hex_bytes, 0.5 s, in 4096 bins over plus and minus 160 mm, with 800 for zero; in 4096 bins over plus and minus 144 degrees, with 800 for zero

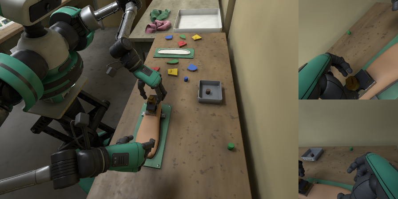R -76 451 287, 18 64 75, 97 0 -23, 33, tips 15 14 124, 15 79 126, 6 44 74, -10 40 66, -21 40 59. L -44 479 492, -1 100 0, -92 -1 39, 41, tips 15 -19 124, 24 -75 125, 7 -75 125, -10 -41 65, -22 -40 59. Base. Camera 595, -8 70 71, 99 11 0

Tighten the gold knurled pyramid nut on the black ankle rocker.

800800800800800800A8480080080080080080080080080080080080080080080080B80981C7F1801477B1C7FC7B68018008528017F685580180180E80380D80B80C800800800
